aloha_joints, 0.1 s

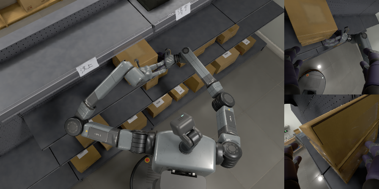R joints 71 6 -70 50 137 -62 31, 719 245 430, -18 95 -25, 93 8 -36, 151, tips 22 -104 166, 22 104 165, -22 104 165, -22 -104 166. L joints 23 81 10 130 -91 84 -24, 515 238 636, 61 -21 -77, 25 -87 43, 151, tips 22 100 168, 22 -100 169, -22 -100 169, -22 100 169. Torso joints 721. Camera -255 185 1919, 43 5 -90, 14 -99 1
[0.395, 1.408, 0.174, 2.278, -1.596, 1.463, -0.426, 1.00, 0.022, 0.100, 0.168, 0.022, -0.100, 0.169, -0.022, -0.100, 0.169, -0.022, 0.100, 0.169, 1.244, 0.105, -1.215, 0.865, 2.387, -1.082, 0.543, 1.00, 0.022, -0.104, 0.166, 0.022, 0.104, 0.165, -0.022, 0.104, 0.165, -0.022, -0.104, 0.166, 0.721]

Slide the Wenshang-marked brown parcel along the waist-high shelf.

[0.295, 1.352, 0.235, 2.282, -1.635, 1.538, -0.471, 1.00, 0.022, 0.100, 0.169, 0.022, -0.100, 0.169, -0.022, -0.100, 0.169, -0.022, 0.100, 0.169, 1.252, 0.033, -1.198, 0.774, 2.367, -1.092, 0.528, 1.00, 0.022, -0.103, 0.165, 0.022, 0.104, 0.165, -0.022, 0.104, 0.165, -0.022, -0.104, 0.165, 0.721]
